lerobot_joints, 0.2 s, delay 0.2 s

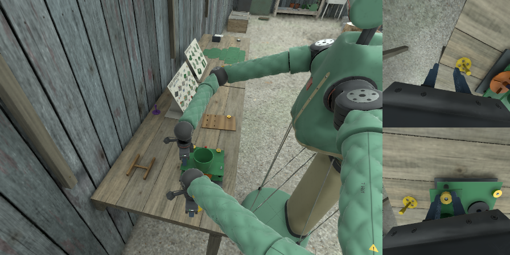R joints 70 6 -90 90 70 -88 67, 670 239 126, 0 0 -100, 30 -95 0, 25. L joints 70 80 -95 120 74 -70 54, 571 479 121, 0 -1 -100, 19 -98 1, 36. Torso joints 811. Base. Camera 484 890 944, 17 -73 -66, -97 -24 2
{"right_j1.pos": 69.7, "right_j2.pos": 5.6, "right_j3.pos": -90.1, "right_j4.pos": 89.6, "right_j5.pos": 69.6, "right_j6.pos": -87.8, "right_j7.pos": 67.0, "right_grip.pos": 23, "left_j1.pos": 70.4, "left_j2.pos": 79.6, "left_j3.pos": -95.3, "left_j4.pos": 119.7, "left_j5.pos": 73.8, "left_j6.pos": -70.1, "left_j7.pos": 53.8, "left_grip.pos": 33, "t1.pos": 810.5, "forward.pos": 0.0, "left.pos": 0.0, "turn_left.pos": 0.0}

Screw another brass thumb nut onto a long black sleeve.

{"right_j1.pos": 64.7, "right_j2.pos": 5.5, "right_j3.pos": -84.4, "right_j4.pos": 89.4, "right_j5.pos": 64.6, "right_j6.pos": -92.2, "right_j7.pos": 118.5, "right_grip.pos": 0, "left_j1.pos": 70.3, "left_j2.pos": 79.5, "left_j3.pos": -95.4, "left_j4.pos": 119.6, "left_j5.pos": 73.7, "left_j6.pos": -70.0, "left_j7.pos": 53.8, "left_grip.pos": 33, "t1.pos": 811.7, "forward.pos": 0.0, "left.pos": 0.0, "turn_left.pos": 0.0}
